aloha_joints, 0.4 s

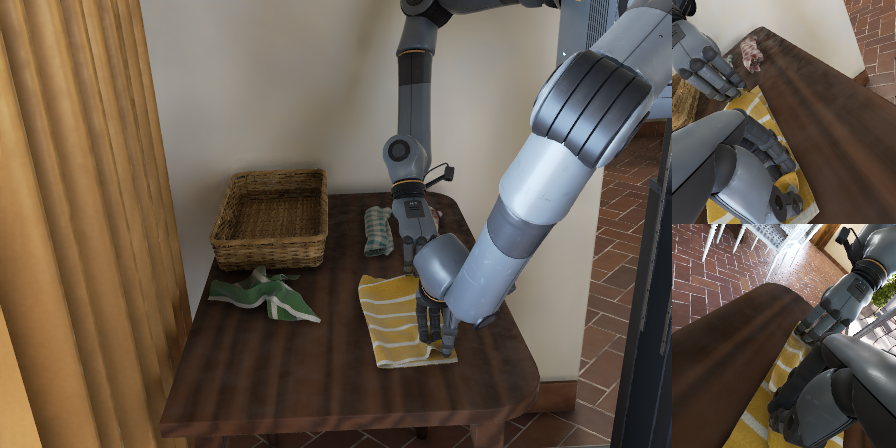R joints 68 54 -124 103 -16 7 64, 363 -78 50, 0 0 -100, -6 100 0, 0, tips 16 36 122, 23 44 122, 6 48 125, -13 47 121. L joints 59 59 -119 98 -20 11 62, 356 122 19, -1 1 -100, 3 100 1, 22, tips 16 -28 123, 25 -66 125, 6 -66 125, -14 -66 122. Torso joints 763. Base. Camera 538 1063 648, -1 -92 -40, -100 3 -4
[1.022, 1.024, -2.077, 1.713, -0.349, 0.197, 1.081, 0.23, 0.016, -0.028, 0.123, 0.025, -0.066, 0.125, 0.006, -0.066, 0.125, -0.014, -0.066, 0.122, 1.186, 0.949, -2.168, 1.793, -0.274, 0.128, 1.118, 0.00, 0.016, 0.036, 0.122, 0.023, 0.044, 0.122, 0.006, 0.048, 0.125, -0.013, 0.047, 0.121, 0.763, 0.000, 0.000, 0.000]

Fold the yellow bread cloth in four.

[1.016, 1.035, -2.073, 1.711, -0.350, 0.207, 1.073, 0.47, 0.017, -0.016, 0.123, 0.026, -0.077, 0.125, 0.006, -0.077, 0.124, -0.015, -0.078, 0.121, 1.187, 0.949, -2.169, 1.794, -0.273, 0.128, 1.119, 0.00, 0.019, 0.052, 0.116, 0.022, 0.036, 0.119, 0.006, 0.041, 0.122, -0.013, 0.048, 0.121, 0.763, 0.000, 0.000, 0.000]
